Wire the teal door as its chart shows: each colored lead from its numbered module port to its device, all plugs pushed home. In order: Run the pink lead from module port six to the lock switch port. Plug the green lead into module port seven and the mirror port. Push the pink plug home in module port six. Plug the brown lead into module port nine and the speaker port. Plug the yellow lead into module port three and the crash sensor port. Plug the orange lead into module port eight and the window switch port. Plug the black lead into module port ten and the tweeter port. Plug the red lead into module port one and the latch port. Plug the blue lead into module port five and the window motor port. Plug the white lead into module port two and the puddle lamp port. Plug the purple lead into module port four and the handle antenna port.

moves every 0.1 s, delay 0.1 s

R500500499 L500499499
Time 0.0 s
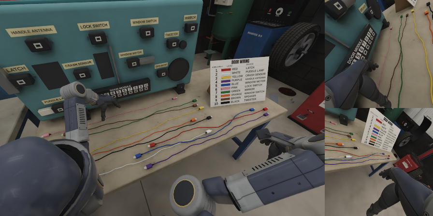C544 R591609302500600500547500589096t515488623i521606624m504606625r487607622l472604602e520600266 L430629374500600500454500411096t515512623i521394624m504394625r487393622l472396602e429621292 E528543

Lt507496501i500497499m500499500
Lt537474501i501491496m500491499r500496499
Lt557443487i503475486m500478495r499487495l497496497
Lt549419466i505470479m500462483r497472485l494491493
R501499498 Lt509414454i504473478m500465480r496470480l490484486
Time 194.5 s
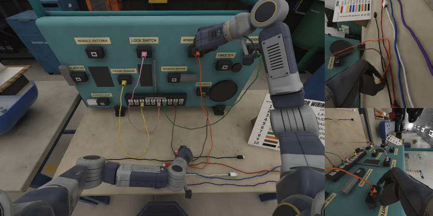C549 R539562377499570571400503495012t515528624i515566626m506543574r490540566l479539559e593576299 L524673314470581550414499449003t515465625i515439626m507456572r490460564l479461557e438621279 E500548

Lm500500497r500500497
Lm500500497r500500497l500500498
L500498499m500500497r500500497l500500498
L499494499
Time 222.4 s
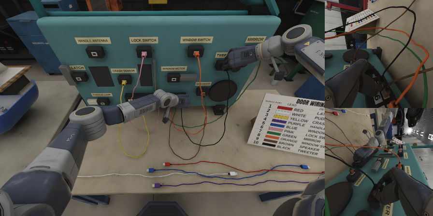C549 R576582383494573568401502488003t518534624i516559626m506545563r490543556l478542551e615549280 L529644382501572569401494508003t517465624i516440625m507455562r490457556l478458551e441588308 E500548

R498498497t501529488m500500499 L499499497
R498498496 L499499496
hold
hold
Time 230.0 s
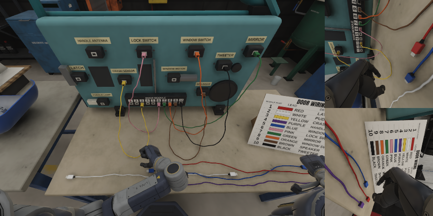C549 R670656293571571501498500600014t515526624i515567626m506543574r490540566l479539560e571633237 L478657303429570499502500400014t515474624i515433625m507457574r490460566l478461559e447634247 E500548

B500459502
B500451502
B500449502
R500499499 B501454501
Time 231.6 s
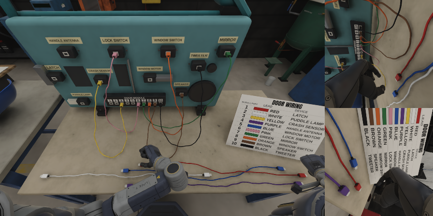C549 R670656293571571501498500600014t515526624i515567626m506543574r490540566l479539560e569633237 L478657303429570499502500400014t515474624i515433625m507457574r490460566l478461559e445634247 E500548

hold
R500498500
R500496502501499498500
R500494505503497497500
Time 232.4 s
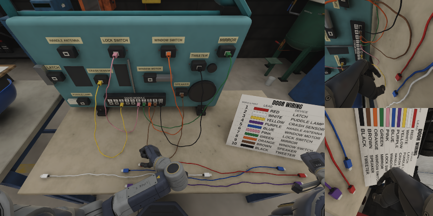C549 R671652298575565510492494599014t515526624i515567626m506543574r490540566l479539560e568634237 L478657303429570499502500400014t515474624i515433625m507457574r490460566l478461559e445634247 E500548

R503480511508495490500
R504477510509496489500
R505473508510497487500
R505471506510499486500
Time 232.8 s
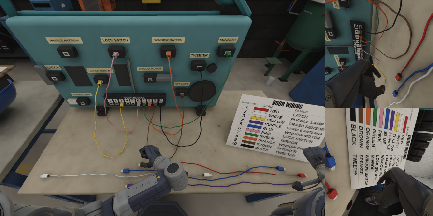C549 R673642303584550522484484597014t515526624i515567626m506543574r490540566l479539560e568634236 L478657303429570499502500400014t515474624i515433625m507457574r490460566l478461559e445634247 E500548

R507470502510501485500
R508469499511503485500
R510469494510505485500
R511470489509508486500
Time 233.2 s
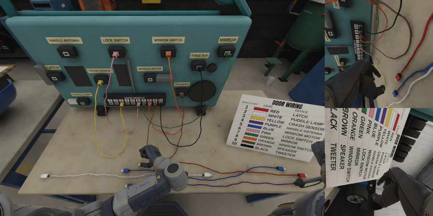C549 R677628304593527526482472594014t515526624i515567626m506543574r490540566l479539560e567634237 L478657303429570499502500400014t515474624i515433625m507457574r490460566l478461559e445634247 E500548

R512473484509510487500
R513477479508512489500e498500498
R513482475507514492500e498500497
R513487471505516494500e497501498
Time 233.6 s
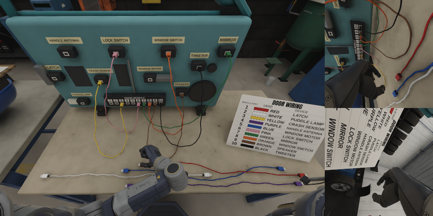C549 R683617296599508512492463593014t515526624i515567626m506543574r490540566l479539560e566634236 L478657303429570499502500400014t515474624i515433625m507457574r490460566l478461559e445634247 E500548

R512494471503516497500e497501500
R511501470502516500500e497500500
R509507471501515503500e496500500
R507513473499514506500e497500500
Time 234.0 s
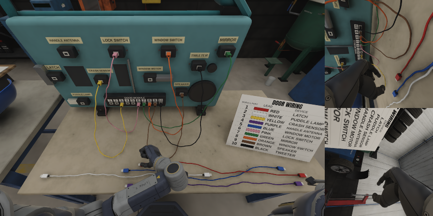C549 R689616283599506489513459590014t515526624i515567626m506543574r490540566l479539560e564634236 L478657303429570499502500400014t515474624i515433625m507457574r490460566l478461559e445634247 E500548

R505520478498512510500
R504528482497511514500e500500501
R502534485495508517500e502500502
R499536491494504519500e503500501
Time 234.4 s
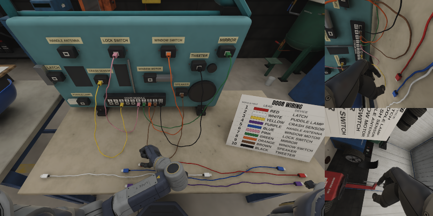C549 R692628273593522471535467588014t515526624i515567626m506543574r490540566l479539560e564634236 L478657303429570499502500400014t515474624i515433625m507457574r490460566l478461559e445634247 E500548

R494536497494501520500e504500501
R490534503494497520500e504500501
R486531509495493519500e504499500
R484528513496490517500e503499500
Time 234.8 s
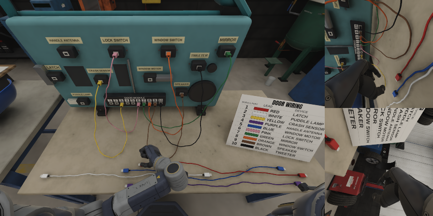C549 R688644273584545469541487590014t515526624i515567626m506543574r490540566l479539560e566634236 L478657303429570499502500400014t515474624i515433625m507457574r490460566l478461559e445634247 E500548

R482524516497488515500e503499501
R481520518498487513500e503500501
R481515518498486511500e503500500
R482511517499486509500e503499500
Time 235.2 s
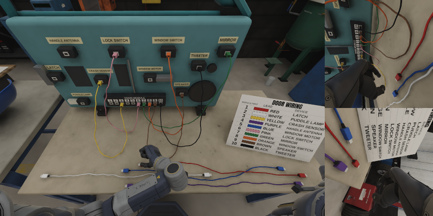C549 R680655281577561481525499597014t515526624i515567626m506543574r490540566l479539560e566634237 L478657303429570499502500400014t515474624i515433625m507457574r490460566l478461559e445634247 E500548

R483507516500487507500
R485505515501489506500
R487503512501490505500
R489501510501492503500
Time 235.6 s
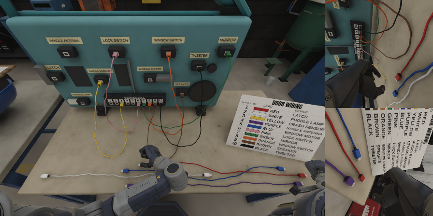C549 R673659289572569495507501600014t515526624i515567626m506543574r490540566l479539560e568634237 L478657303429570499502500400014t515474624i515433625m507457574r490460566l478461559e445634247 E500548

R491501507501494502500
R494500504501496501500
hold
hold
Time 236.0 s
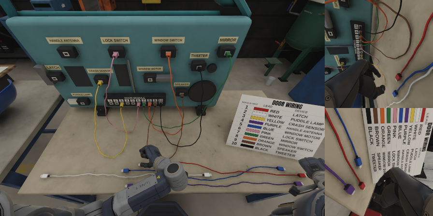C549 R670660292571571501498500600014t515526624i515567626m506543574r490540566l479539560e568634236 L478657303429570499502500400014t515474624i515433625m507457574r490460566l478461559e445634247 E500548

R499499499
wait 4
R498509499500502500500 L500513499
R497519499500504500500 L501526500
R497523499500504500500 L501531500
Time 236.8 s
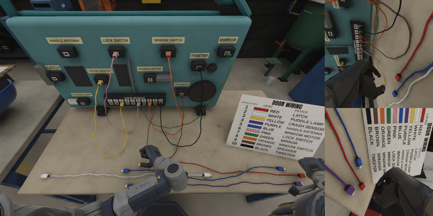C549 R670663292571571500500500600014t515526624i515567626m506543574r490540566l479539560e566634237 L478661303429570499502500400014t515474624i515433625m507457574r490460566l478461559e445634245 E500548

R498522499500504500500 L501530500500499499500
R499520499 L500524499
R499515500t500504500i500495500 L499517500t500497501i500504500
R499509500i500494500 L499510499t500496501i500505500
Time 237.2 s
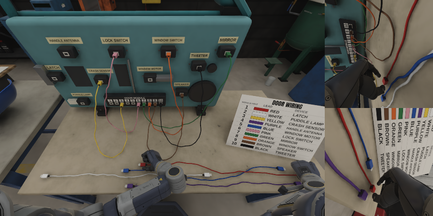C549 R670672292570571496505501600014t515526624i515567626m506543574r490540566l479539560e565634237 L479672303429570498503500400014t515474624i515433625m507457574r490460566l478461559e445634245 E500548

R499504499t500504500i501494500 L500504499t500496500i500505500
Rt500504500i501494500 L500501499t500494500i500505500
Ri501494500 Lt500495500i500505500
Rt500499500i500497499 L499500499t501498500i501506500
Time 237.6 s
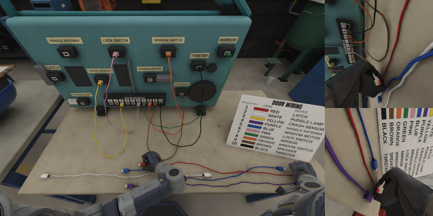C549 R669674292570571496505500600006t515531624i516560626m506543574r490540566l479539560e565634237 L479675304429571498503500400006t515469625i515439626m507457574r490460566l478461559e445634245 E500548

Rt500506498i501492497m500500499r500500499l500500499 Lt501495498i501506498r500500499
Rt501513496i502487495m500500497r500500497l501500497 Lt501489496i502511496m500500497r500500497l501500498
Rt502518494i503484494 Lt502483494i503515493
R499497499m500500497r500500497l501501497 L499498499t502483494i503516493m500500497r500500497l501500497
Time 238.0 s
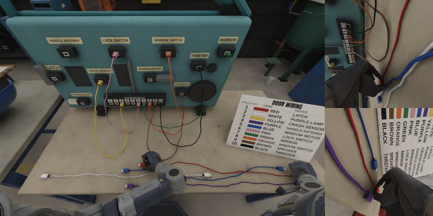C549 R669674292570571496505500600005t515531624i516558625m506544572r490540564l479539558e564634237 L479675304429571498503500400004t515467624i516440626m507457573r490460564l479461558e445634245 E500548

R498490498m500500497r500500497l501501497 L500491498i503517494m500500497r500500497
R497481497i502484494m500500497 L502482496t501489497i502512497m500500497l500500498
R496468495m500500497r500500497l500500498 L504469494t501493498i501508498m500500497r500500497l500500498
R494460493 L504461493m500500497l500499498
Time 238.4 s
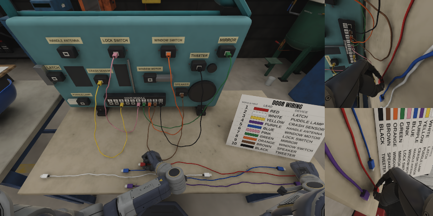C549 R669669291570571496505500600004t515532624i517558626m506544569r490540560l479540555e563634237 L480669302429571498503500400003t515467624i516440626m507457569r491460561l479460555e445634246 E500548

R495465493t502516495m500500497r500501497l500500498 L503465494t501492498i501509497m500500497r500500497l500499498
R496476495 L502476496t501490497i501511496m500500497r499499498l500499498e505500504
R498487497m500500497l500501498 L501488498t501488497i501512496m500500497l500499498e505501499
Lt501492498i501507498m500499498r500499499
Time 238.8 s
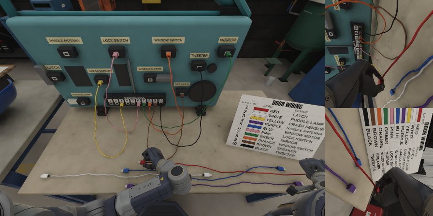C549 R667656289571571497505500600004t515532624i517558626m507544565r490541557l479540552e563634237 L481656301430571498502500400004t515468624i516441625m507456565r490460558l479459553e447634248 E500548

Rm500501498r499501499l500501499 Lr500499499
hold
Lr500498499 B500501500
Rr500502499l500501500 B500509500
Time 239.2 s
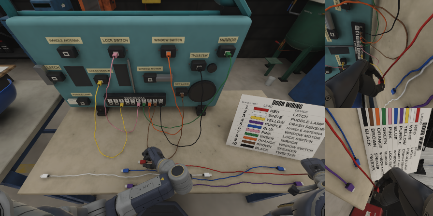C549 R667655289570571496505500600005t515532624i517558626m507545563r490542557l478541551e563634237 L481656301429571498503500400005t515468624i516440626m507456564r490459557l478459552e447634248 E500548

L499499499 B500524501
B500539501
B500549501
B500551501
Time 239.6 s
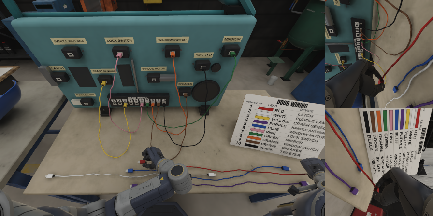C549 R666656289570571496505500600005t515532624i517558626m507545563r490543556l478542551e558634237 L480656301429570498503500400005t515468624i516440626m507456564r490457556l478459551e442634247 E500548

B500546502
B500534501
B500518500
hold
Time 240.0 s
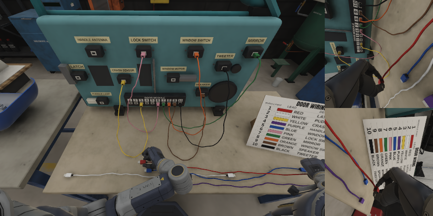C549 R668654289571570496505500600005t515532624i517558626m507545563r490543556l478542551e565634237 L482656300430571498503500400005t515468624i516440626m507456564r490457556l478459551e449634248 E500548

hold
hold
Rt504516495
hold
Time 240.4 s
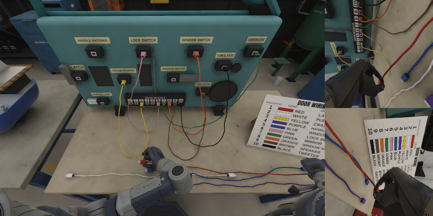C549 R667656289570571496505500600005t515532624i517558626m507545563r490543556l478542551e563634237 L481656301429570498503500400005t515468624i516440626m507456564r490457556l478459551e446634248 E500548

hold
hold
hold
hold
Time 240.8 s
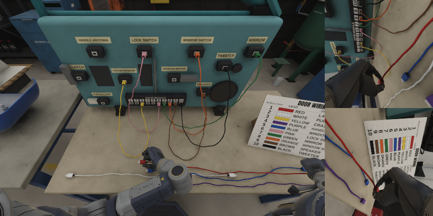C549 R667655289570571496505500600005t517532624i517558626m507545563r490543556l478542551e564634237 L481656301429571498503500400005t515468624i516440626m507456564r490457556l478459551e447634248 E500548

hold
Rt501516495
hold
Re498500507
